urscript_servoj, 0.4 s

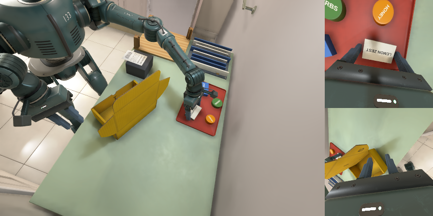R joints 95 46 -66 107 -93 95 -93, 488 -167 1060, 37 18 -91, -38 -86 -33, 36. L joints 93 22 -102 38 93 -70 26, 698 276 881, 28 5 -96, 16 -99 0, 94. Torso joints 316. Base. Camera 804 -179 1554, -28 44 -85, 72 68 12
servoj([1.6573, 0.8104, -1.1553, 1.8738, -1.6171, 1.6558, -1.6247]) # right
rq_move(171) # right
servoj([1.6182, 0.3800, -1.7783, 0.6568, 1.6202, -1.2261, 0.4546]) # left
rq_move(37) # left
set_torso([0.316])
set_base([0.000, 0.000, 0.0000])

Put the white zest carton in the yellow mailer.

servoj([1.6192, 0.3822, -1.7777, 0.6604, 1.6190, -1.2270, 0.4564]) # left
rq_move(53) # left
set_base([0.000, 0.000, 0.0001])
